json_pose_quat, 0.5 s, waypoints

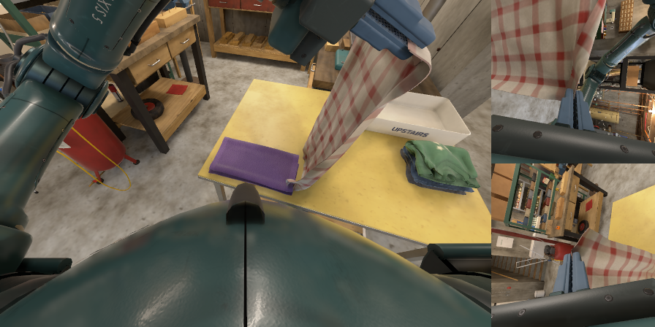R 543 -265 1329, 66 63 -41, 15 -65 -74, 2. L 289 -154 1266, -3 -91 -40, -32 -37 87, 3. Base. Head 0 54. Camera 102 0 1324, 58 0 -81, 0 -100 0
{"right": {"position": [0.543, -0.265, 1.329], "rotation": [0.410, -0.837, 0.082, -0.353], "gripper": 0.002}, "left": {"position": [0.289, -0.154, 1.266], "rotation": [0.541, 0.825, -0.146, 0.075], "gripper": 0.003}, "base": [0.000, 0.000, 0.000], "head": [-0.001, 0.948]}

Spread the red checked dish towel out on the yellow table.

{"right": {"rotation": [0.407, -0.836, 0.079, -0.359], "gripper": 0.000}, "left": {"position": [0.288, -0.154, 1.266], "gripper": 0.004}, "base": [-0.001, 0.000, 0.001], "head": [-0.001, 0.947]}
